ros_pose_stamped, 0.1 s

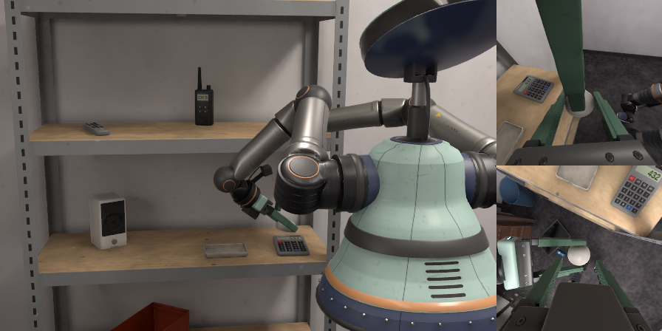R 419 174 201, -6 19 -98, 34 -92 -20, 65. L 416 184 155, 27 -73 -62, -94 -34 -1, 55. Camera -1045 480 619, 97 -13 -20, -13 -99 1
right_pose: {position: {x: 0.4194, y: 0.1741, z: 0.2007}, orientation: {x: -0.979, y: -0.175, z: 0.011, w: 0.101}}
right_gripper: {position: 0.0652}
left_pose: {position: {x: 0.4162, y: 0.1839, z: 0.1549}, orientation: {x: 0.736, y: -0.519, z: 0.358, w: 0.246}}
left_gripper: {position: 0.0551}

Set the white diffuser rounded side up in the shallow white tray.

right_pose: {position: {x: 0.4172, y: 0.1781, z: 0.1807}, orientation: {x: -0.979, y: -0.175, z: 0.011, w: 0.102}}
right_gripper: {position: 0.0637}
left_pose: {position: {x: 0.4163, y: 0.1841, z: 0.1549}, orientation: {x: 0.736, y: -0.519, z: 0.358, w: 0.246}}
left_gripper: {position: 0.0525}
